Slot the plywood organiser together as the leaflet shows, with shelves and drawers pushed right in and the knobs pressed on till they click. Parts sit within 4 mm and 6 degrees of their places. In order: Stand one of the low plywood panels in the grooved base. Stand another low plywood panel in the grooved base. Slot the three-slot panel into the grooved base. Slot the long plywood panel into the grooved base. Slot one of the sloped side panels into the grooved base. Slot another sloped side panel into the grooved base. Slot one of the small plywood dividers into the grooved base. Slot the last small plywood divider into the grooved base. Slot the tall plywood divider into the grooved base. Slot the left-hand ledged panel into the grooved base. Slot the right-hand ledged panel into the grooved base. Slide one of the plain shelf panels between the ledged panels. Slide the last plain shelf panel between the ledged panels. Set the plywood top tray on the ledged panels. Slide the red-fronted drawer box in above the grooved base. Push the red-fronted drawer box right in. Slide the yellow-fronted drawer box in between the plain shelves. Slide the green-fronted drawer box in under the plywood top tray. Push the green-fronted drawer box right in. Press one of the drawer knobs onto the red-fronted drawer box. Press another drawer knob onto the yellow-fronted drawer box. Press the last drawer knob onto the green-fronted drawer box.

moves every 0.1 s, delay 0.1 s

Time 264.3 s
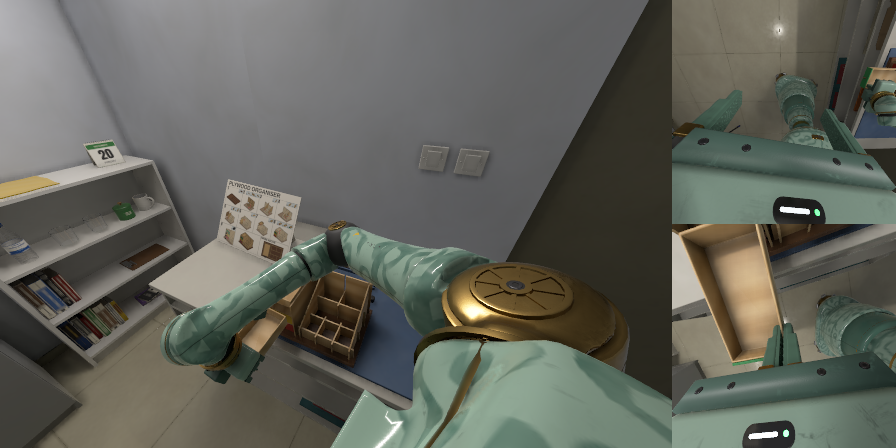C533 R451635314514596526589500454002e501570341 L391551242499600500563500578110e393502169 E449533

hold
hold
hold
R500497500498500501500
R499495501495501503500
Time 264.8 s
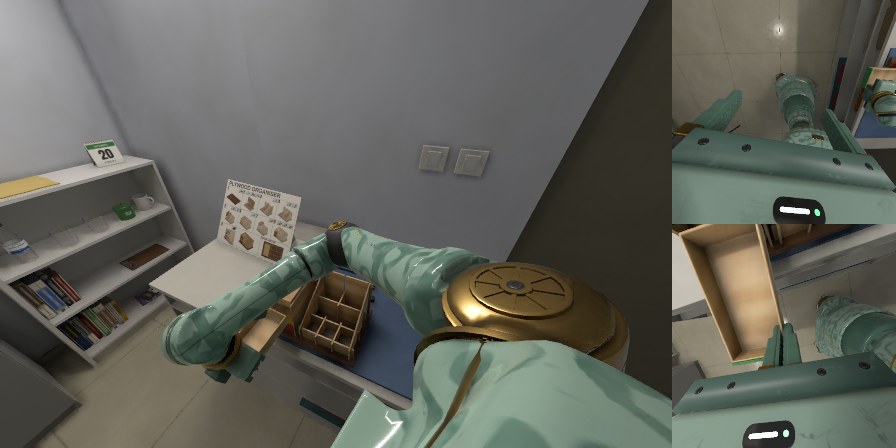C533 R452635314514595527589500454002e502570341 L391551242499600500563500578110e393502169 E449533

R499492502492502505500
R499489503489502506500
R500488505488501507500
R501489507489501507500
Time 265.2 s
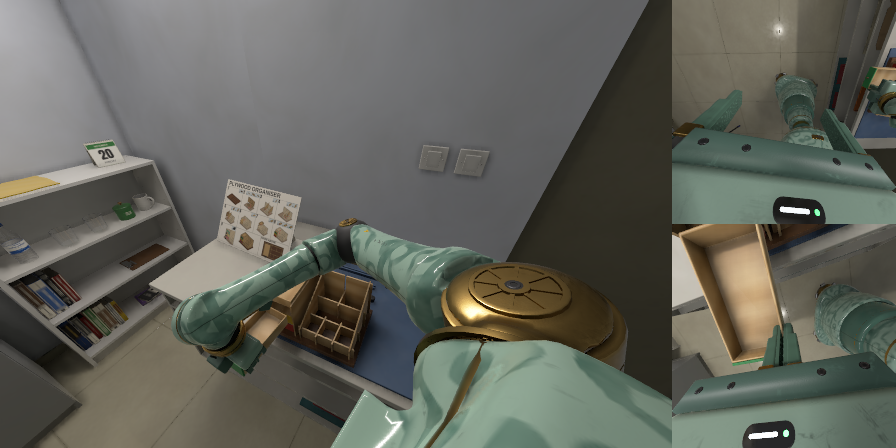C533 R451633315509598518588501452002e508570344 L391551242499600500563500578110e393502169 E449533

R503492510493501504500
R504496511497501502500
R502499507
R500499503500500500500
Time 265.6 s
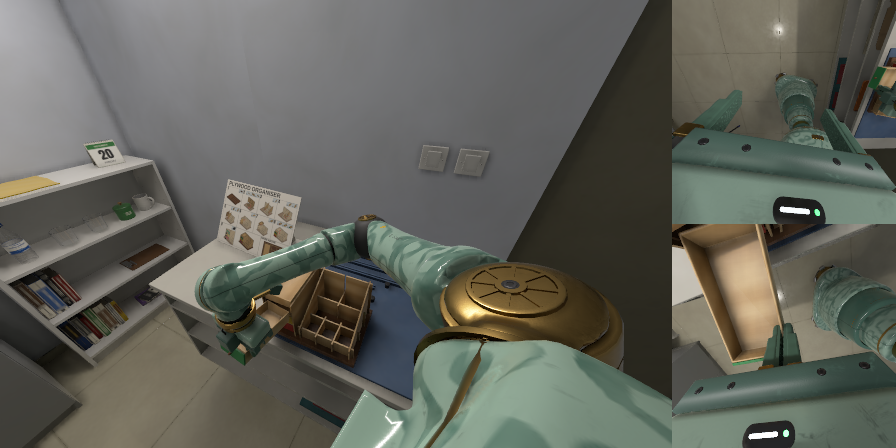C533 R452629319502600505587501451002e516570347 L391551242499600500563500578110e393502169 E449533

R498498502
R497497502
hold
R501501501502499499500
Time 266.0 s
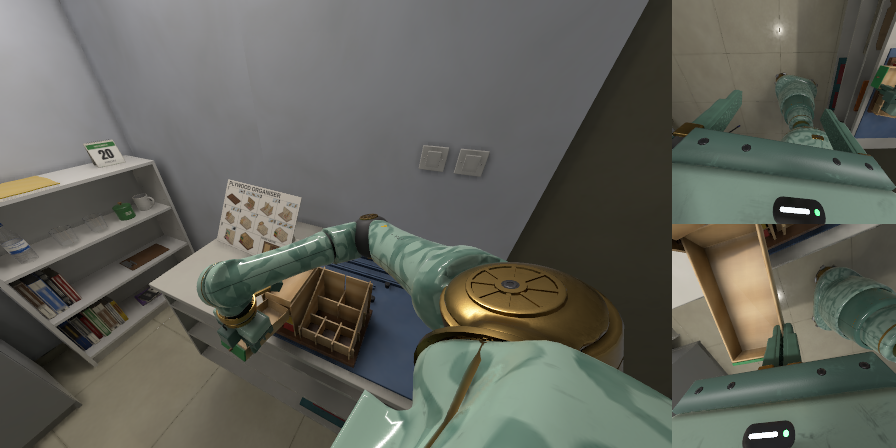C533 R451629320502600504587501451002e516569347 L391551242499600500563500578110e393502169 E449533

R506506504506496497500
R510511507510494495500
R512512508511493495500
R513510509510494496500
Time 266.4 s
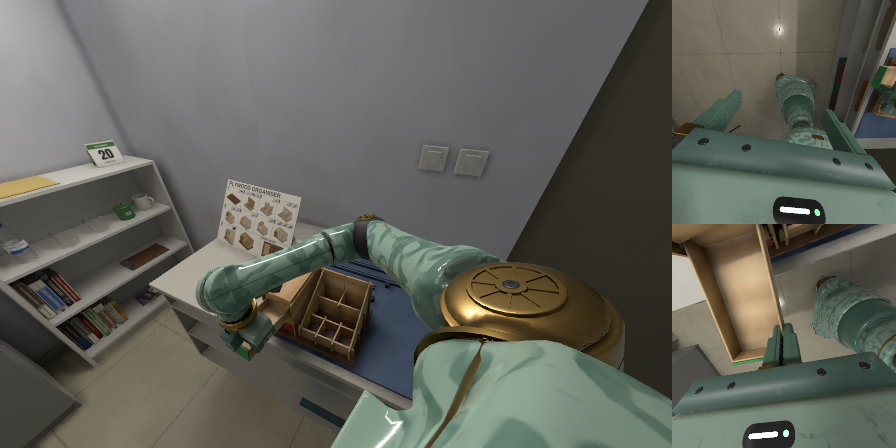C533 R453630321505599509589500453002e515569347 L391551242499600500563500578110e393502169 E449533

R509506506506496498500
hold
hold
hold
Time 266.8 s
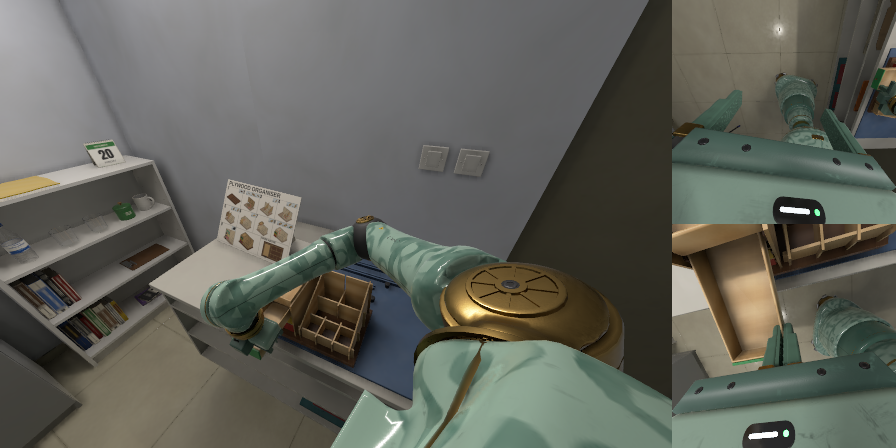C533 R457634324508597521592501460002e515570346 L391551242499600500563500578110e393502169 E449533

R504500508500500499500
R509500519
R514501530501500500500
R517501536502500500500
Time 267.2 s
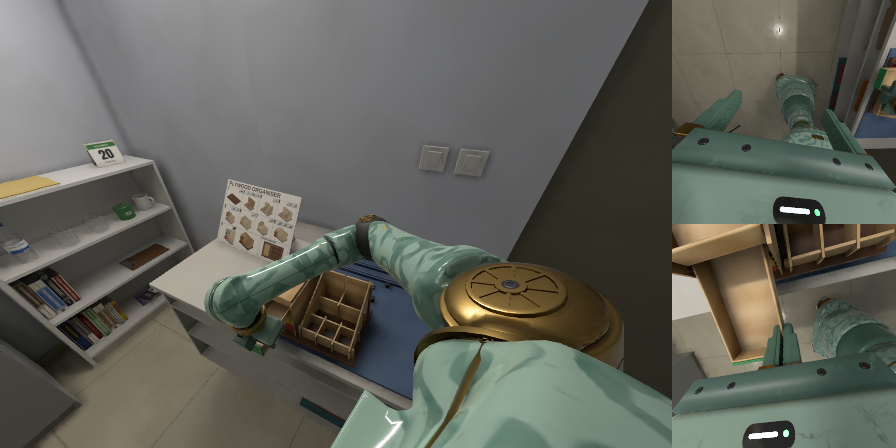C533 R459634328509597521592500460002e518570347 L391551242499600500563500578110e393502169 E449533

R515501533
R511501524501500499514
R506500513
hold
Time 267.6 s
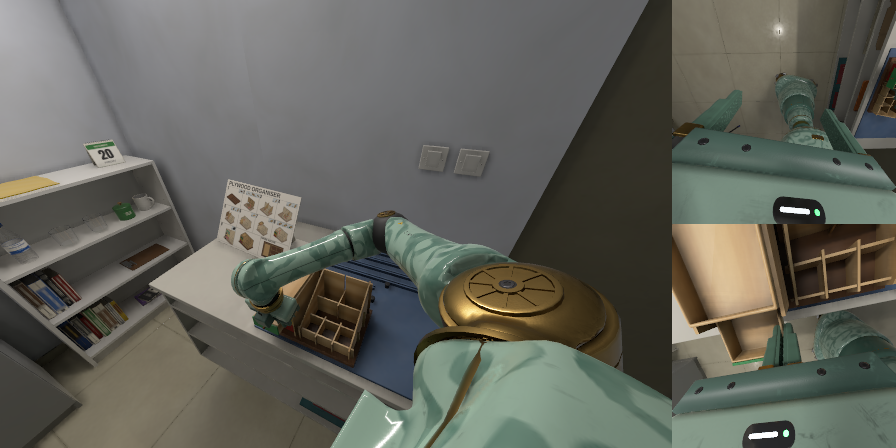C533 R464635341510597522592500461009e527568349 L391551242499600500563500578110e393502169 E449533

hold
hold
hold
R500494499
R500488499
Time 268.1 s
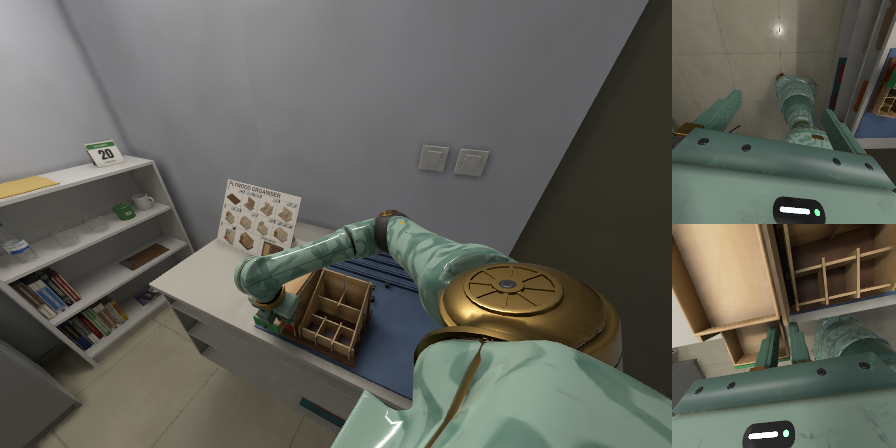C533 R465635342510597523592500460016e528568349 L391551242499600500563500578110e393502169 E449533

R500481500
R499479499501500500500
R495485496505501498500
R491494493508501496500
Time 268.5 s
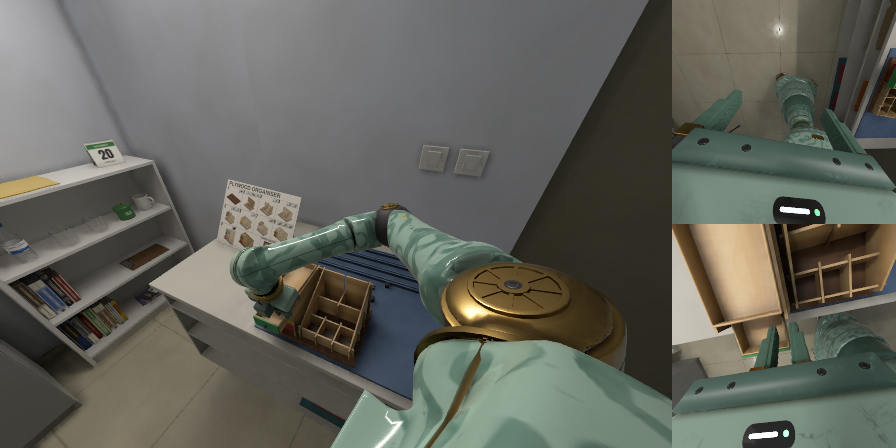C533 R464627341510597524592500460016e527565350 L391551242499600500563500578110e393502169 E449533

R488498491509500495500
R487499491510500495500
R487500490510500496500
R488501490510500496500
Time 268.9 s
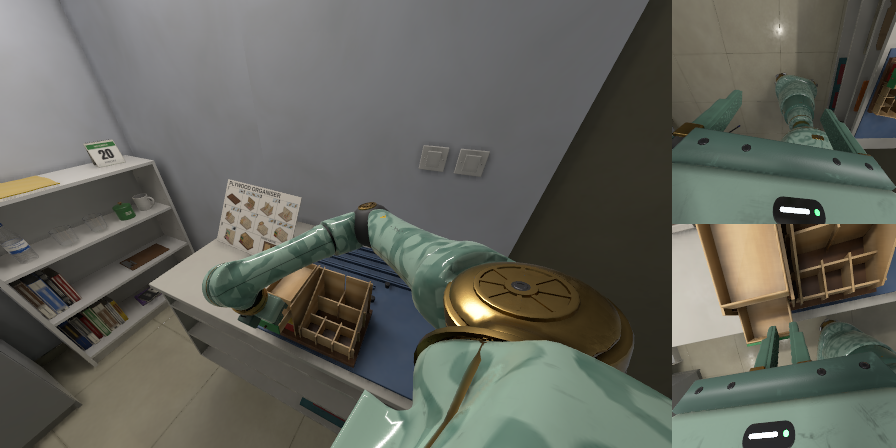C533 R460626338516592535592499460016e516563349 L391551242499600500563500578110e393502169 E449533

R488501490510500495500e468500488
R488503491510500495500
R487512495506500497500
R488520500
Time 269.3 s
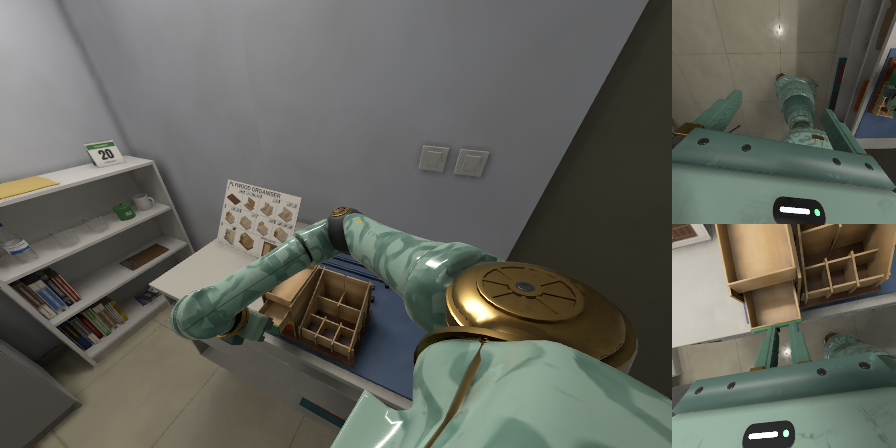C533 R455628334522585548592499460016e503563344 L391552242499600500563500578110e393502169 E449533

R495519507
R502513512
R507506516
R509502517
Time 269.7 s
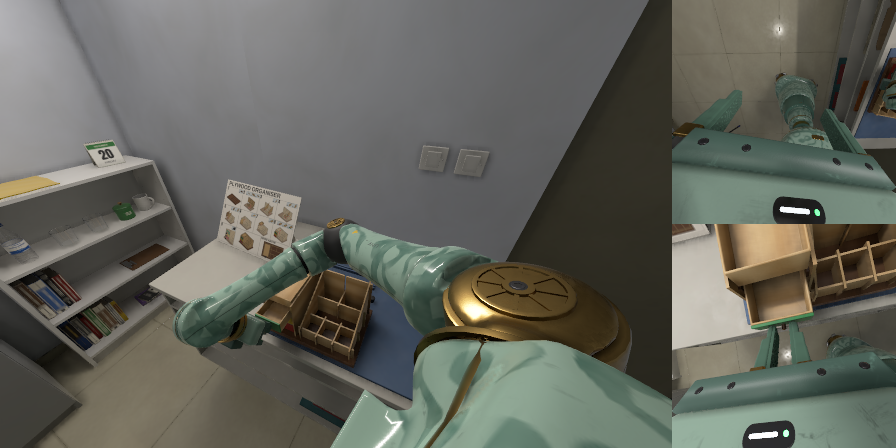C533 R452635338523584550591499460016e501568342 L391552242499600500563500578110e393502169 E449533

R510500522
R511499525
R509499520
R506500513
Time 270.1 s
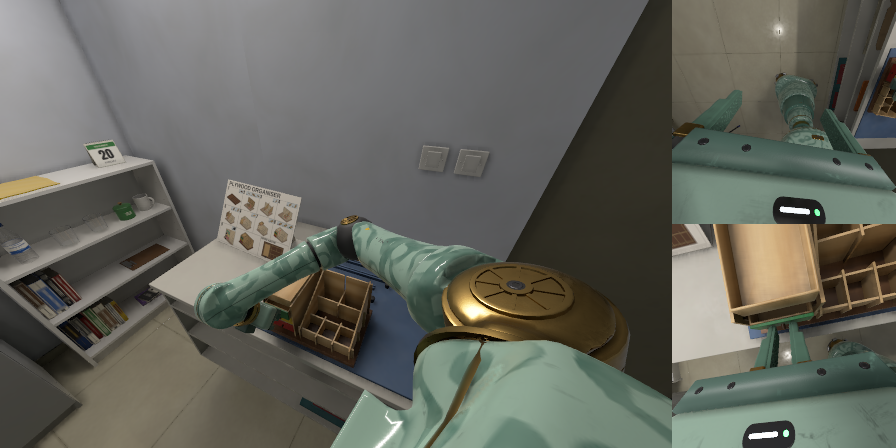C533 R457635347523584549592499460016e508569344 L391552242499600500563500578110e393502169 E449533

R503500506
hold
hold
hold
R497495492
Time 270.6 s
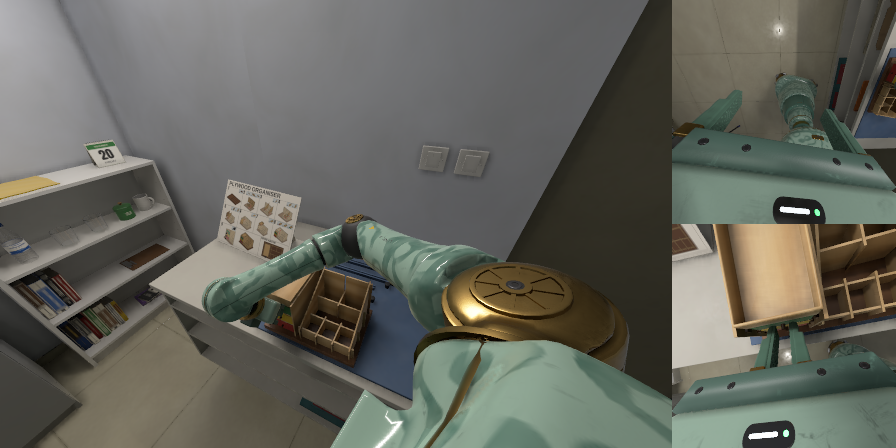C533 R458635349523584549592499460016e510569345 L391552242499600500563500578110e393502169 E449533

R495489486
R500479485496499502500
R509472491492498504500
R522468502488498505500
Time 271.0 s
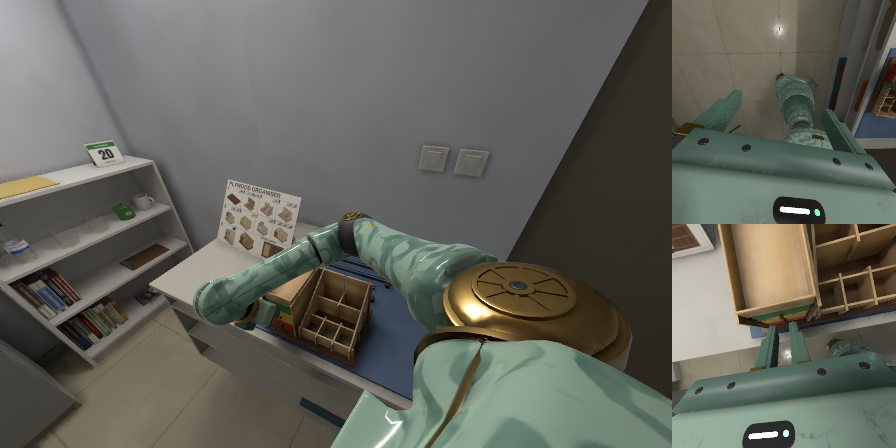C533 R457631345521585548592499460016e509566346 L391552242499600500563500578110e393502169 E449533

R532469513485498506516
R539473522485499506500
R541479526486499505500
R543486529487499505500
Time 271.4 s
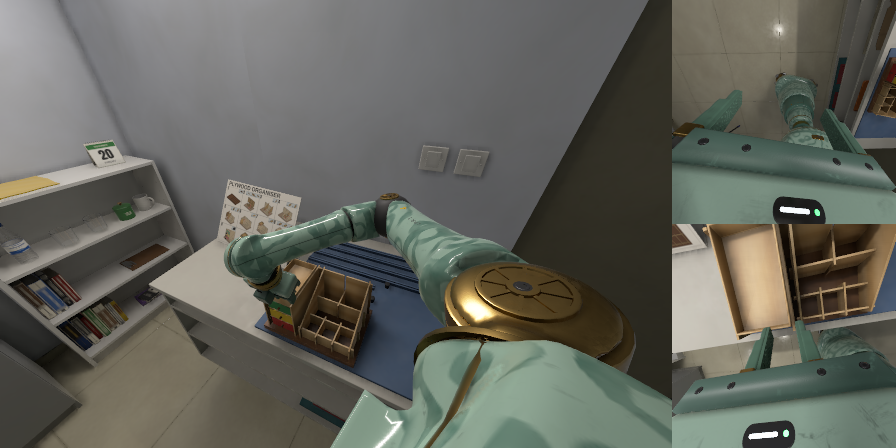C533 R468618349512594532593500463032e530559352 L391552242499600500563500578110e393502169 E449533

R544492530488500504500
R545498531489501504500
R544502531490501504500
R544508529490501504500
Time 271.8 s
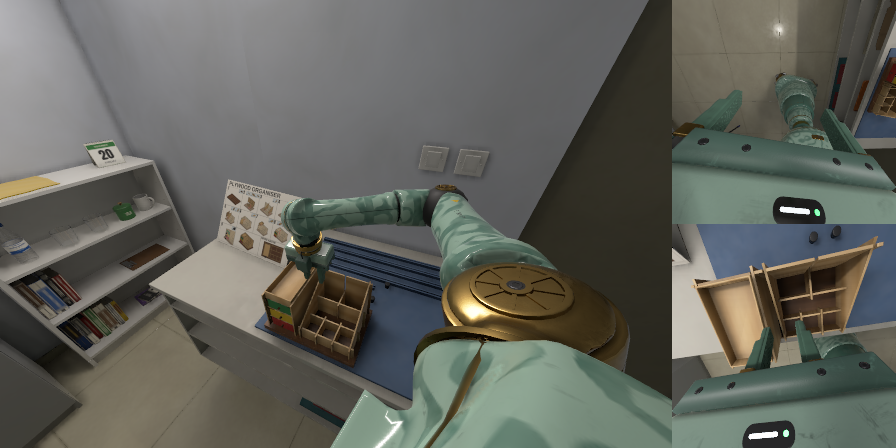C533 R486615361506599514593499463032e555554350 L391552242499600500563500578110e393502169 E449533

R544513528489501504500
R543519526489501504500
R542523523489501504500
R540528519489501504500
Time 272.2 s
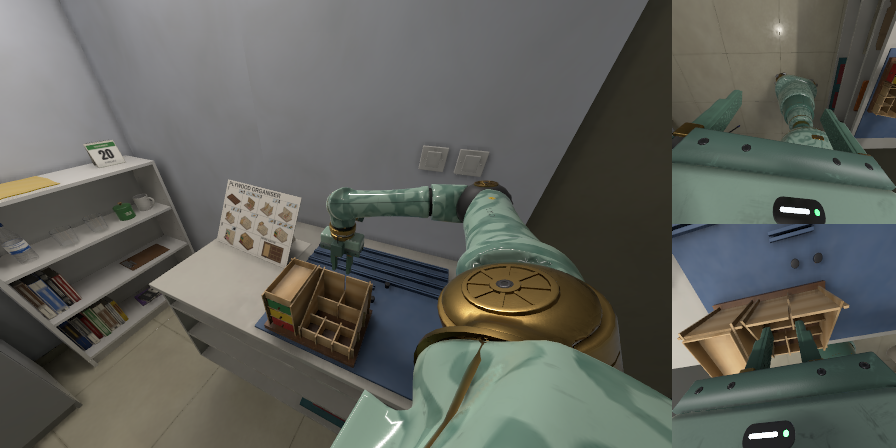C533 R505620373500600498592499462032e569550345 L391552242499600500563500578110e393502169 E449533

R539533516488501505500
R536538511487501506500
R532542506487501506500
R527545501487500506500
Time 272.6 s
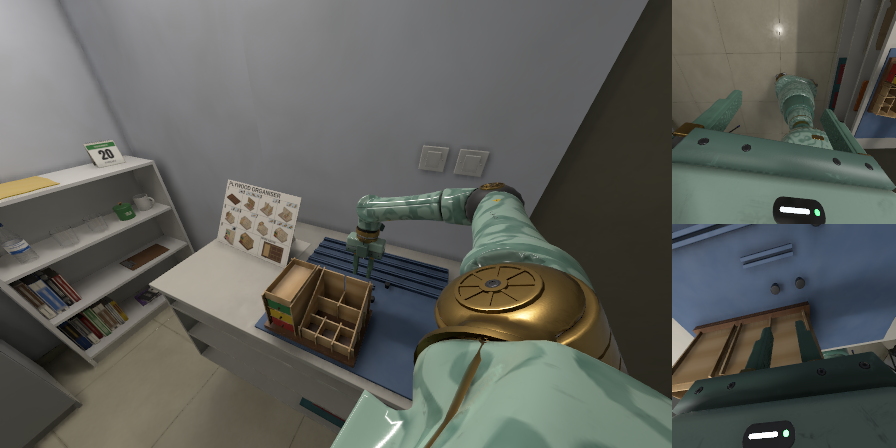C533 R522634379493598479592498460032e572551343 L391552242499600500563500578110e393502169 E449533

R521545497488500505500
R513536497493500503500
R506526498497500501500
R502513499
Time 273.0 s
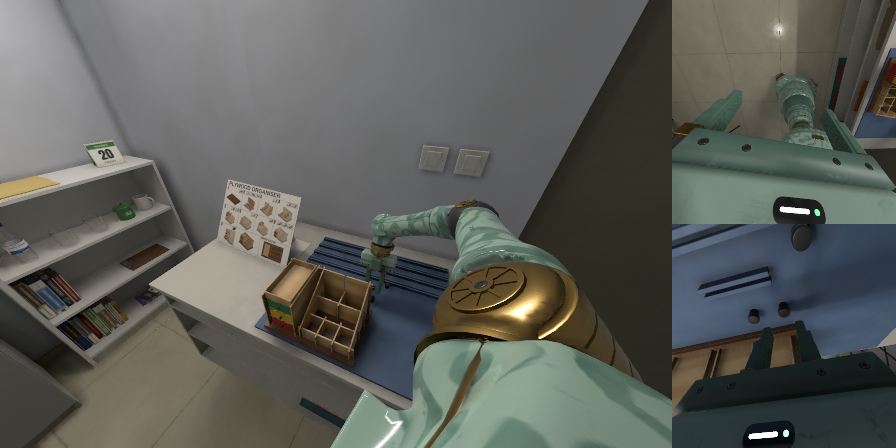C533 R531651378486592463592498460032e565561345 L391552242499600500563500578110e393502169 E449533

R500504499500500500500
hold
hold
hold
R500505498
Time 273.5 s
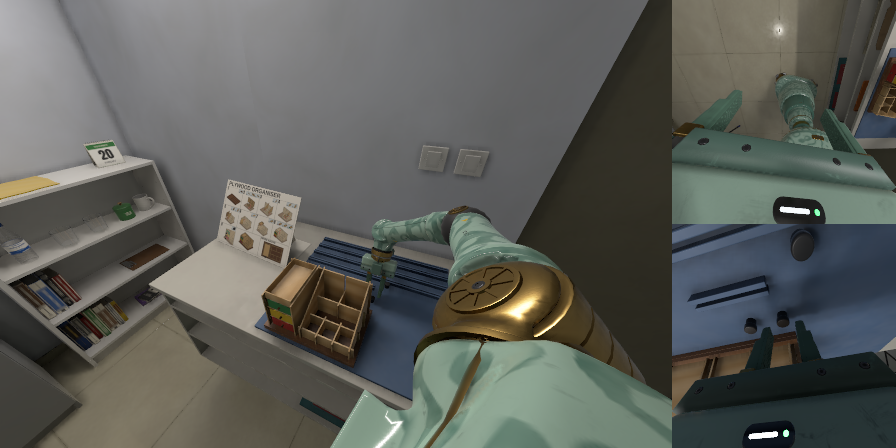C533 R531655378486592462592498460032e564563345 L391552242499600500563500578110e393502169 E449533

R499511496
R499514496
R499513499
R500508500
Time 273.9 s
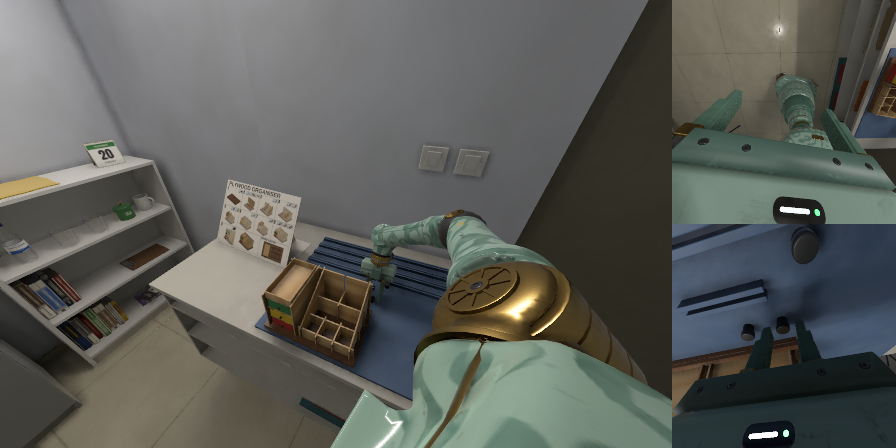C533 R531659377486592462592498460032e562566345 L391552242499600500563500578110e393502169 E449533

hold
hold
R500499499500500500468
hold
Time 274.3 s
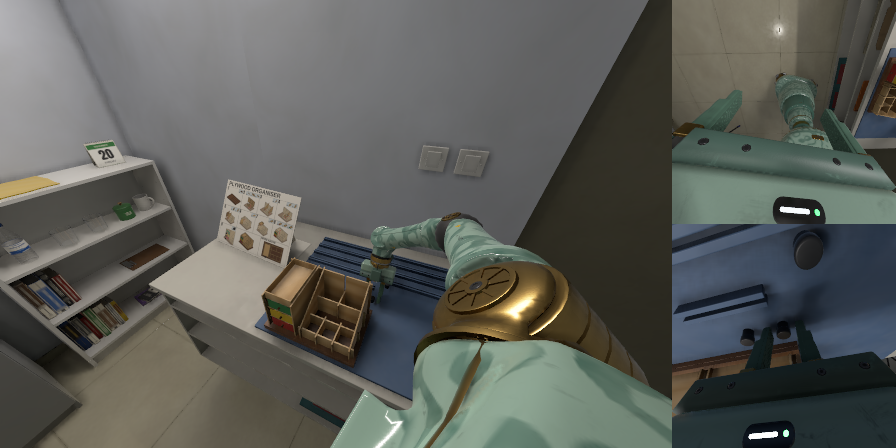C533 R531661377486592462592498460031e561567345 L391552242499600500563500578110e393502169 E449533

hold
hold
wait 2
R500490500
R499479501501499500500
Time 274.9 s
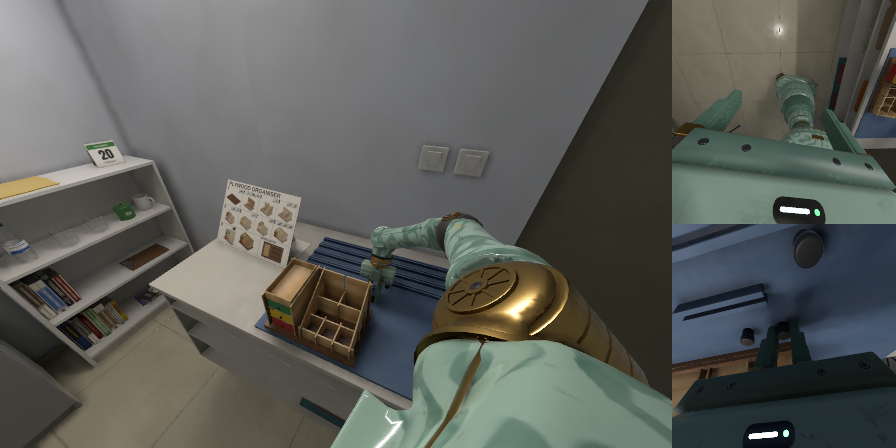C533 R531661377486592462592498460017e561567345 L391552242499600500563500578110e393502169 E449533

R494466504502498496500
R488457505503497492500
R482453505505496488500
R477452504506494486500
